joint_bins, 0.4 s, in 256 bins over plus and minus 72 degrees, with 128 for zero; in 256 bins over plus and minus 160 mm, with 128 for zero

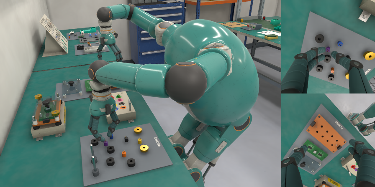R joints 105 99 -58 128 110 -94 -78, 389 -292 940, 0 0 -100, -71 71 0, 110, tips 0 -64 146, 12 63 147, -12 63 147. L joints 115 78 -84 114 -85 81 -98, 492 228 850, 6 3 -100, -93 -35 -7, 15, tips 0 17 145, 12 -15 147, -12 -15 147. Torso joints 364. Base. Camera 520 891 1347, -21 -86 -46, -96 26 -5

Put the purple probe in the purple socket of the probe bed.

128 128 128 128 128 128 128 222 128 128 128 128 128 128 128 128 128 123 127 127 129 123 123 129 19 128 125 128 128 131 128 128 131 128 128 128 128 128
